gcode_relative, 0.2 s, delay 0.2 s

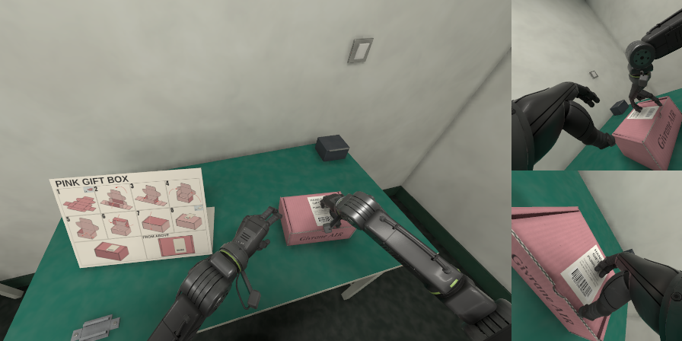R 496 -250 103, 4 -25 -97, 96 27 -3, 65, tips 12 2 104, 21 81 105, 5 77 105, -8 34 55, -18 33 50. L 384 -40 219, 53 -49 -70, -62 34 -71, 62, tips 13 -2 105, 20 -76 105, 5 -77 105, -8 -34 55, -18 -33 50. Base. Camera 134 -1 682, 70 0 -71, 0 -100 0

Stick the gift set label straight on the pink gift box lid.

T1 G91 G1 X-1.6 Y0.2 Z0.4 A0.0 B-0.5 C0.3 S63.1
T1 M100 (index) -1.0 -1.4 -0.3
T2 G91 G1 X-0.6 Y-0.4 Z0.2 A0.0 B0.0 C0.0 S62.1
